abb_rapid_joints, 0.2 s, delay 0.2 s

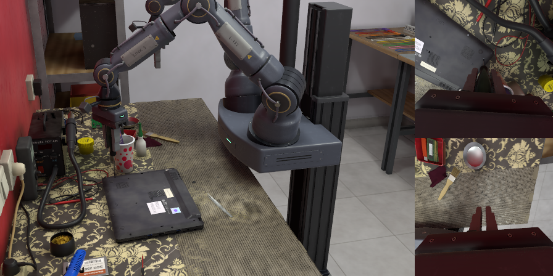R joints 0 3 -23 112 -20 59 -13, 341 -378 233, 0 0 -100, 0 -100 0, 8. L joints -33 55 -33 79 9 55 41, 548 98 130, 0 0 -100, 56 -83 0, 26. Torso joints 498. Base. Camera 588 1452 747, -22 -89 -41, -97 23 1
T_ROB_R: MoveAbsJ [-0.2,3.0,-22.8,111.5,-20.0,59.4,-13.4], vmax, fine, tool0;
T_ROB_R: g_MoveTo 7.6;
T_ROB_L: MoveAbsJ [-33.1,55.0,-33.4,79.5,8.7,55.0,40.5], vmax, fine, tool0;
T_ROB_L: g_MoveTo 26.3;
Set_torso [498.3];
Set_base [0.0,0.0,0.0];

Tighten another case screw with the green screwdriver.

T_ROB_R: g_MoveTo 8.8;
T_ROB_L: MoveAbsJ [-39.1,58.8,-44.8,79.7,20.8,56.8,83.7], vmax, fine, tool0;
T_ROB_L: g_MoveTo 0.0;
Set_base [-0.1,0.0,0.0];
